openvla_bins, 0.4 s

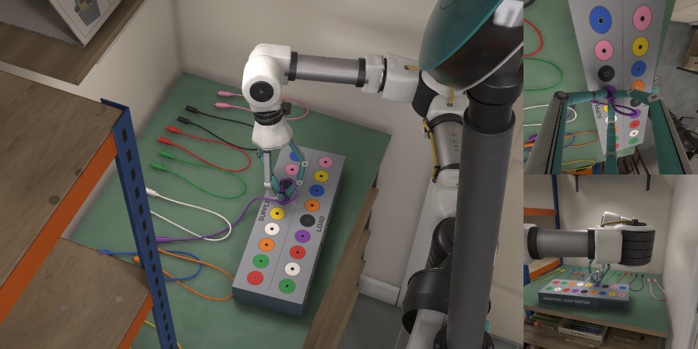R 46 39 1744, 15 76 63, 60 44 -67, 12, tips 0 -14 197, 9 7 197, -9 7 198. Base. Camera 1486, -1 -61 -79

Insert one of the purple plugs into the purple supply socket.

129 121 116 161 110 141 27 128 126 129 132 129 129 124 130 129 128 128 128
